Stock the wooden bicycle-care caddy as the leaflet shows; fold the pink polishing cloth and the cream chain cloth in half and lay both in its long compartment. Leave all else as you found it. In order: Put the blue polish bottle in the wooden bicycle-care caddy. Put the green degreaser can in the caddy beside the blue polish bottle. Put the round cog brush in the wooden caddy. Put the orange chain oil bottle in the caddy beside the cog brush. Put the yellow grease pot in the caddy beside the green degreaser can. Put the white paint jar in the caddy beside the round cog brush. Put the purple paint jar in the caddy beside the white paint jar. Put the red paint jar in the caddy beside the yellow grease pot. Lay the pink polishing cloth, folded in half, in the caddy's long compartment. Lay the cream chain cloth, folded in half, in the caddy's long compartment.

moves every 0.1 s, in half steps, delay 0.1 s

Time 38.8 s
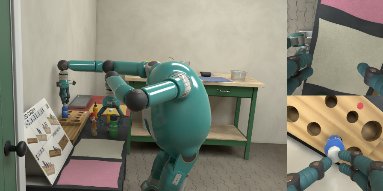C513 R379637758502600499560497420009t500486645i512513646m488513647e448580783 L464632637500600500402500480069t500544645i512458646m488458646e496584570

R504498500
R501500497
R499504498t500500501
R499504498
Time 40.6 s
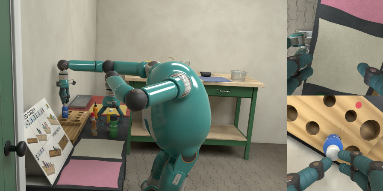C513 R379637757502600499561497420009t500486645i512512646m488513647e448580782 L464632637499600500402499480069t500544645i512458646m488458646e496583570

R500506500
R500506500t500500501
R500506500
R500508500i500501501
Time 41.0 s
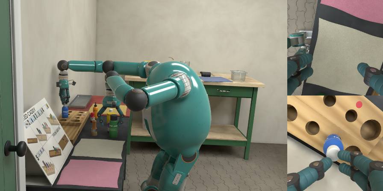C513 R379638757502600499560498420009t500487645i512512646m488513647e448580782 L465632637499600500402499480069t500544645i512458646m488458646e496583570

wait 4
R500506500
Rt500499501
R500504500i500501501
hold
hold
Rt500498500
R501504502
R502504503
R499502503
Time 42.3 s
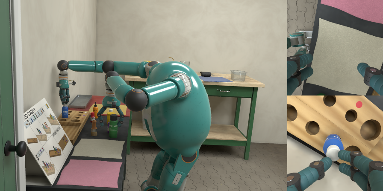C513 R379638757502600499561498420009t500486646i512513647m488513647e448580782 L465632637500600500402500480069t500544645i512458646m488458646e496584570

hold
R498500504
R499498505
R498500504
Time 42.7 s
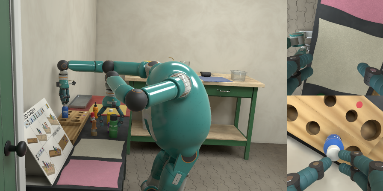C513 R379637757502600499560497420010t500486646i512513647m488513647e448580782 L465632637499600500402500480069t500544645i512458646m488458646e496584570

R498502501t500501500
R499504498
R502506499
hold
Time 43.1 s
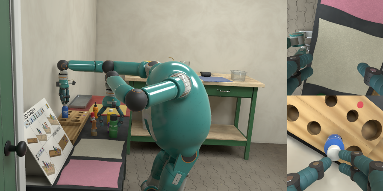C513 R378637758502600499560497420010t500486646i512513647m488513647e447580782 L464632637499600500402499480069t500544645i512458646m488458646e496583570

Ri500499500
R498504501i500499499
R499500505i500498499
hold
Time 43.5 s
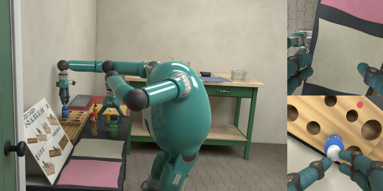C513 R379637758502600499560497420010t500486646i512513647m488513647e447580782 L465632637500600500402500480069t500544645i512458646m488458646e496584570

hold
R499500503
R502500503
R503502501
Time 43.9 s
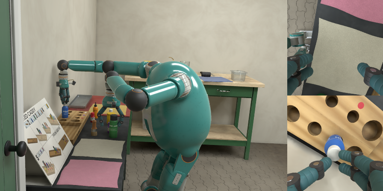C513 R378637758502600499560497420010t500486646i512513647m488513647e448580782 L464632637500600500402500480069t500544645i512458646m488458646e496583570

R501504497i500498500
R499504498
Ri500498500
R498506501
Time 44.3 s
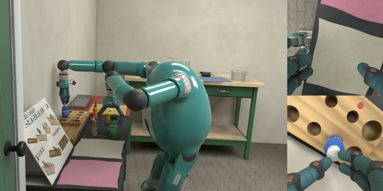C513 R379637758502600499560497420010t500486646i512513647m488513647e448580783 L465632637499600500402499480069t500544645i512458646m488458646e496583570

R499504503
R502500503
R502502503t500501500
R504500502t500501499
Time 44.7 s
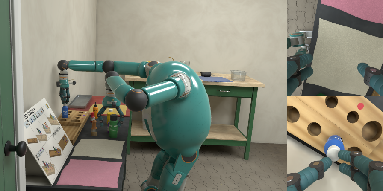C513 R379637758502600499560497420009t500486646i512512647m488513647e448580783 L464632637500600500402500480069t500544645i512458646m488458646e496584570

hold
hold
R502498496i500499499
hold
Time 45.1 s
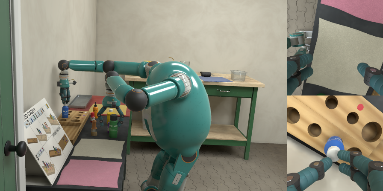C513 R379637758502600499560497420008t500487645i512512647m488513647e448580784 L464632637500600500402500480069t500544645i512458646m488458646e496584570

R502502499t500500501
R500504500i500501501
R500506500
Ri500502501
R498506501i500503501
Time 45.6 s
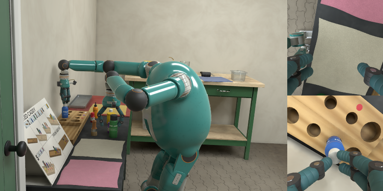C513 R380637758502600498560497420008t500487646i512510646m488513647e448580784 L465632637499600500402499480069t500544645i512458646m488458646e496583570

R498504501
R501502497i500503502
Ri500503502
R501500497i500504502
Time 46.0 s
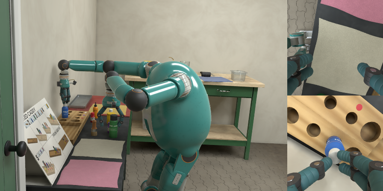C513 R380637758502600499560497420008t500487646i512511646m488513647e448580784 L464632637500600500402500480069t500544645i512458646m488458646e496584570

R500500496
hold
R501500497
R499498498
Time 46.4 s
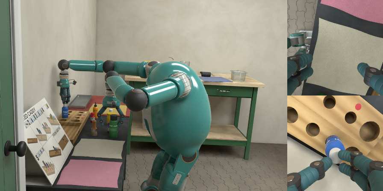C513 R380637757502600499560497420009t500487646i512513647m488513647e448580783 L464632637500600500402500480069t500544645i512458646m488458646e496584570

R497502499
Ri500501500
R500504500i500499500
R502504499i500498499
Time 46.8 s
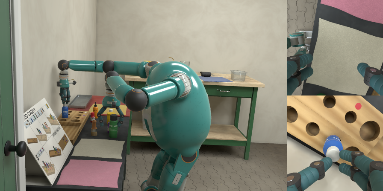C513 R380637757502600499560497420010t500487646i512515647m488513647e448580783 L464632637500600500402500480069t500544645i512458646m488458646e496584570

R500506500t500499500
R500506500
R501506502t500499500
hold
R501506502
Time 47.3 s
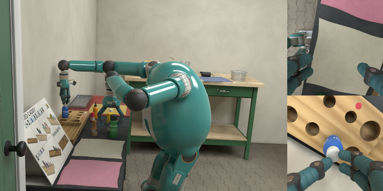C513 R380637757502600499560498420008t500487645i512513647m488513647e448580783 L465632637499600500402499480069t500544645i512458646m488458646e496583570

hold
R502508499t500498501
hold
R500506500502500499500
R501506502t500497501
hold
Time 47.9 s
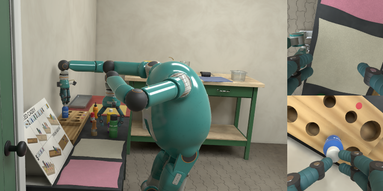C513 R380637757502600499560498420008t500487645i512513647m488513647e448580783 L465632637500600500402500480069t500544645i512458646m488458646e496584570

hold
R501504502500500500500
R501502502
R501500502t500497502
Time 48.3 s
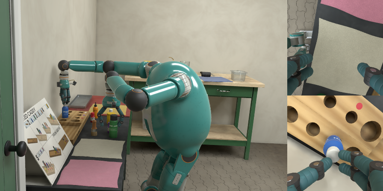C513 R380637757502600500561499420009t500487645i512513647m488513647e448580784 L465632637500600500402500480069t500544645i512458646m488458646e496584570

R501502502
R502500499
R501498497
R499502498
R499504498t500501500
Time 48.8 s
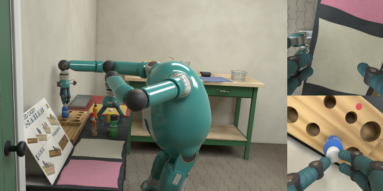C513 R380637757502600500561499420011t500484647i512513647m488513647e448580784 L464632637499600500402499480069t500544645i512458646m488458646e496583570

R499504498
R500504500t500501499
R500504500t500501499
hold
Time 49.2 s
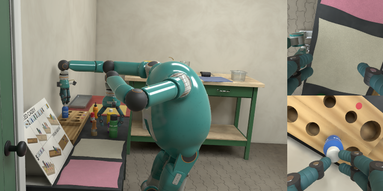C513 R380637757502600500561499420010t500486646i512513647m488513647e448580783 L464632637499600500402499480069t500544645i512458646m488458646e496583570

R499502498
R498500501t500501500
hold
R499498503
R499498503
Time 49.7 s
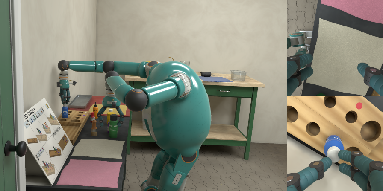C513 R379637757502600500561499420010t500486646i512513647m488513647e448580783 L464632637500600500402500480069t500544645i512458646m488458646e496584570

R498502501
R498504501
R500504500
R500506500
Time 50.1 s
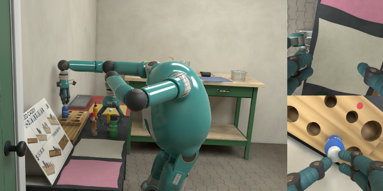C513 R379638757502600500561499420009t500487646i512513646m488513647e448580783 L465632637499600500402499480069t500544645i512458646m488458646e496583570

hold
R503506501
R500506500
Rt500499500
hold
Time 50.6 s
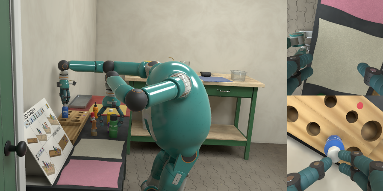C513 R379638757502600499561499420009t500487645i512513646m488513647e448580783 L465632637499600500402500480069t500544645i512458646m488458646e496583570

hold
Ri500500501
hold
R498504501502500499500
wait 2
R501504502
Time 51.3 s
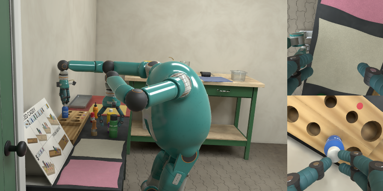C513 R379638757502600500561499420009t500486645i512512647m488513647e448580782 L465632637500600500402500480069t500544645i512458646m488458646e496584570

hold
R502502503
Rt500500501
R504500502
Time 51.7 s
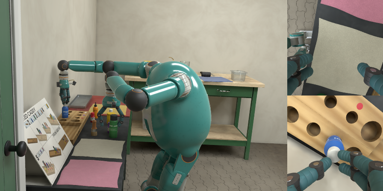C513 R379637757502600500561499420009t500486645i512512647m488513647e448580783 L465632637500600500402500480069t500544645i512458646m488458646e496584570

R504498500t500501500
Ri500501500
R501500497
R500500496i500500499
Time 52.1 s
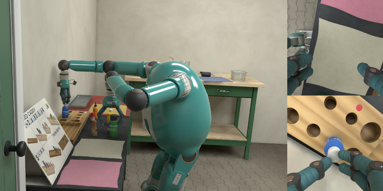C513 R380637758502600500561499420009t500486646i512513647m488513647e448580784 L464632637500600500402500480069t500544645i512458646m488458646e496583570

hold
hold
R500500500
R500498500
R498494501499500498500
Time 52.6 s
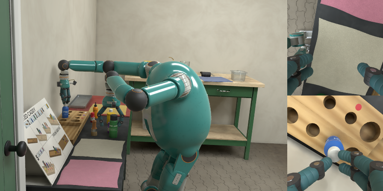C513 R380637757502600500561499420009t500487646i512512646m488513647e448580783 L464632637499600500402499480069t500544645i512458646m488458646e496583570

R498490501496500498500
R497490502
R496490505496500498500
R496492505494500497500
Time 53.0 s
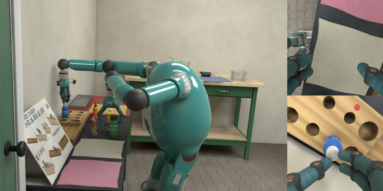C513 R380635757503600499561497420009t500487646i512512646m488513647e448580783 L464632637499600500402499480069t500544645i512458646m488458646e496583570

R498500504
R499508503
R500512500
R500512500
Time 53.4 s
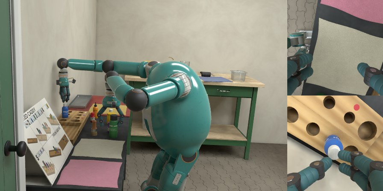C513 R379635758505600496560494421009t500487646i512512646m488513647e447580782 L464632637499600500402499480069t500544645i512458646m488458646e496583570

R500512500
R500512500
R500512500
R500514500i500500501
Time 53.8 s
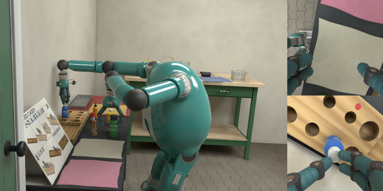C513 R379637758505600496560494421009t500487646i512512646m488513647e448581782 L465632637499600500402499480069t500544645i512458646m488458646e496583570

R500500500
hold
R498500501
hold
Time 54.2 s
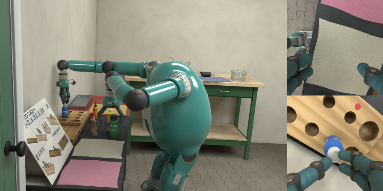C513 R379637758505600496560494421009t500487646i512513647m488513647e447581782 L464632637500600500402500480069t500544645i512458646m488458646e496584570

Rt500499500
hold
R500502500
R500504500
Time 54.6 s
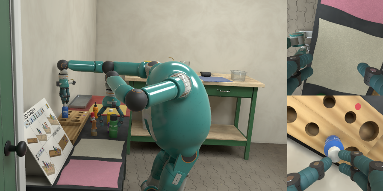C513 R379637758505600496560494421010t500486646i512513647m488513647e447581782 L465632637499600500402499480069t500544645i512458646m488458646e496583570

R500504500
R500506500 L500500500
R500506500
hold
Rt500501500
hold
R501502502i500499499
hold
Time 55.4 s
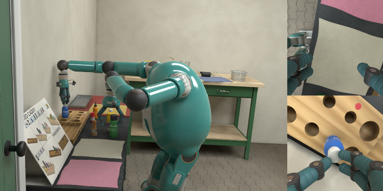C513 R379638758505600496560494421009t500486645i512513647m488513647e448581782 L465632637500600500402500480069t500544645i512458646m488458646e496584570

R500500500
R499498498
R501500497
R501502497
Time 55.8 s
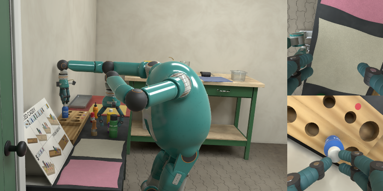C513 R379637758505600496560494421009t500486645i512513646m488513647e447581782 L464632637500600500402500480069t500544645i512458646m488458646e496583570

R500504500
R500504500
R500504500i500498500
R501506502
hold
R498504501i500498500
R497502502
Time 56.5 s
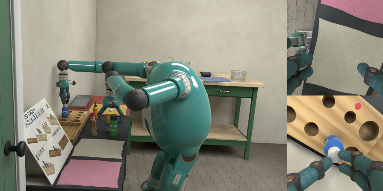C513 R379638758504600496560494421009t500487645i512513647m488513647e448581782 L465632637499600500402499480069t500544645i512458646m488458646e496583570

hold
R498500504
R499498505
R499500503t500500501
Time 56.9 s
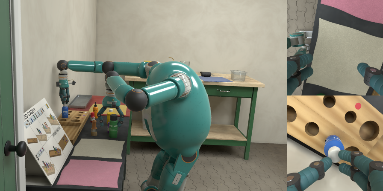C513 R379637758505600496560494421009t500487645i512513647m488513647e447581782 L465632637500600500402500480069t500544645i512458646m488458646e496584570

R501498502i500497499
R503498501
R503502501
R502504499t500500499
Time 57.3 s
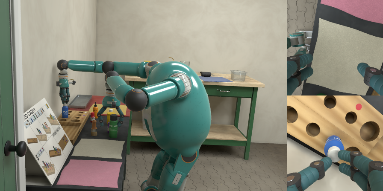C513 R379637758505600496560494421009t500486646i512512647m488513647e448581782 L464632637499600500402500480069t500544645i512458646m488458646e496583570

R502506499
R500506500
hold
R498504504
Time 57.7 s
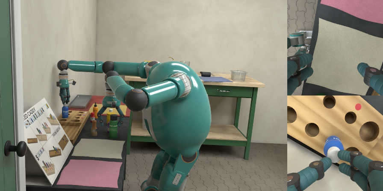C513 R379637758505600496560494421009t500486645i512512647m488513647e448581782 L465632637499600500402499480069t500544645i512458646m488458646e496583570

R501502502i500499500
R504500500
R502500499
R499498498t500501500
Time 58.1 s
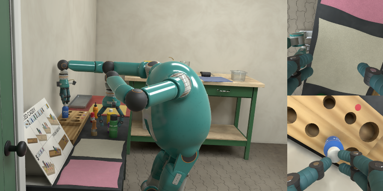C513 R380637758505600496560494421009t500486645i512512647m488513647e448581783 L464632637500600500402500480069t500544645i512458646m488458646e496584570

R501498497
R501502497i500499499
R500504500
R500506500i500500499
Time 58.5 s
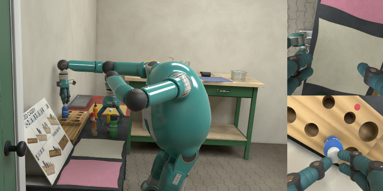C513 R380637758505600496560494421009t500487645i512512647m488513647e448581783 L464632637499600500402499480069t500544645i512458646m488458646e496583570

R500506500
Ri500500501
Rt500499500i500500501
hold
R499500498
R498500497t500499501
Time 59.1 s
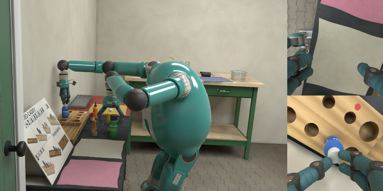C513 R380638758505600496560494421009t500487645i512512647m488513647e448581782 L465632637500600500402500480069t500544645i512458646m488458646e496583570

R498500497t500499501
R498498497
R497502499
hold
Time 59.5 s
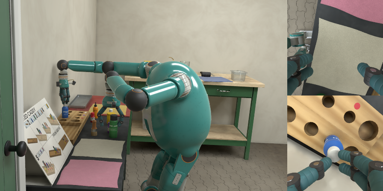C513 R379637757505600496560494421010t500486646i512513647m488513647e447581782 L464632637500600500402500480069t500544645i512458646m488458646e496583570

R500504500
R502504499i500500499
hold
R501504502
R499502503
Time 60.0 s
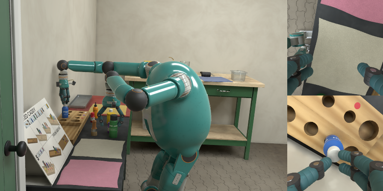C513 R379638757505600496560494421010t500486646i512513646m488513647e447581782 L464632637499600500402500480069t500544645i512458646m488458646e496583570

R497500502
R499502498i500499500
hold
R500504500
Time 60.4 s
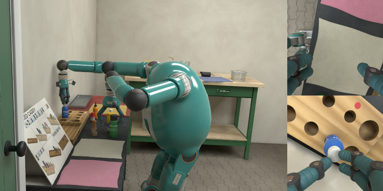C513 R379638757505600496560494421010t500486646i512513646m488513647e447581781 L464632637500600500402500480069t500544645i512458646m488458646e496583570

R500506500
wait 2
R498504504
R498502501
hold
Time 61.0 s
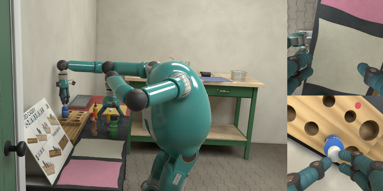C513 R379638757505600496560494421010t500486646i512513646m488513647e447581781 L465632637500600500402500480069t500544645i512458646m488458646e496583570

R500504500
Ri500498501
R498506501
R499506503i500498500
R499504505
R498504508t500500499
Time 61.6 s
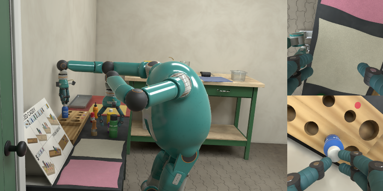C513 R379638757505600496560494421009t500486646i512513647m488513647e447581781 L465632637499600500402499480069t500544645i512458646m488458646e496583570

R498502508
R500500507
hold
R501500502
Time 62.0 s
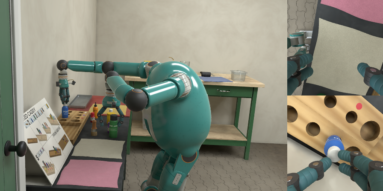C513 R379637759505600496560494421010t500486645i512512647m488513647e447581781 L465632637500600500402500480069t500544645i512458646m488458646e496584570

R503498501t500501501
R502500499
R502504499
hold
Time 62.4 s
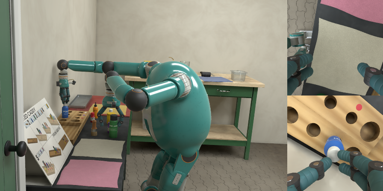C513 R379637759505600496560494421009t500486646i512512647m488513647e448581782 L464632637499600500402500480069t500544645i512458646m488458646e496583570

R500506500
Rt500499500i500500499
R499506503
R499504503
R503500501
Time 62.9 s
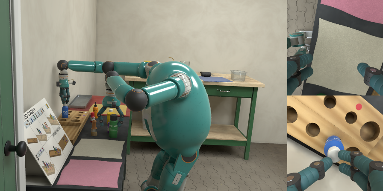C513 R379637758505600496560494421009t500487645i512513646m488513647e448581782 L465632637499600500402499480069t500544645i512458646m488458646e496583570

R503500501i500499500
R503500501
R503498501
R502500499
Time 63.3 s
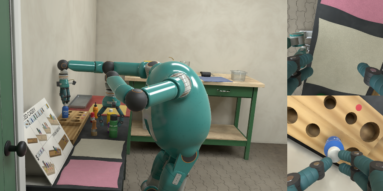C513 R379637759505600496560494421009t500487645i512513646m488513647e448581783 L464632637500600500402500480069t500544645i512458646m488458646e496583570

R501502497t500499500
R499504498
R500506500
hold
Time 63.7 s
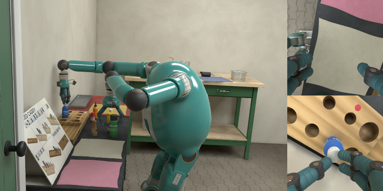C513 R380637758505600496560494421009t500486645i512512646m488513647e448581783 L464632637499600500402499480069t500544645i512458646m488458646e496583570

Ri500500501
R499504503t500499501
R499506503
R500506500
